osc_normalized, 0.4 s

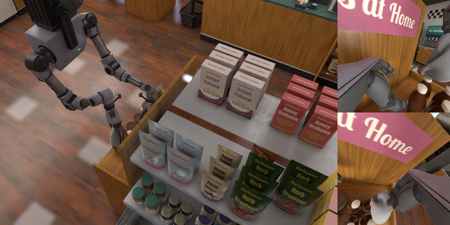R 487 -165 1245, -12 8 -99, 83 -54 -14, 0, tips 18 36 125, 21 52 126, 5 50 127, -11 47 122, -28 48 109. L 550 15 1096, -24 -66 -72, -87 47 -14, 64, tips 15 -7 125, 24 -87 126, 5 -87 125, -14 -87 122, -36 -87 110. Base. Camera 1284 -942 2736, -30 54 -79, 88 48 0

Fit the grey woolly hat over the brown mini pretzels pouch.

[0.000, 0.000, 0.000, 0.000, 0.000, 0.000, 1.00, 0.000, 0.000, 0.000, 0.000, 0.000, 0.000, 0.000, 0.000, 0.000, 0.000, 0.000, 0.000, 0.000, 0.000, 0.000, -0.022, -0.211, 0.154, -0.212, 0.309, -0.116, -0.34, 0.000, 0.000, 0.000, 0.000, 0.000, 0.000, 0.000, 0.000, 0.000, 0.000, 0.000, 0.000, 0.000, 0.000, 0.000, 0.000, 0.000, 0.000]
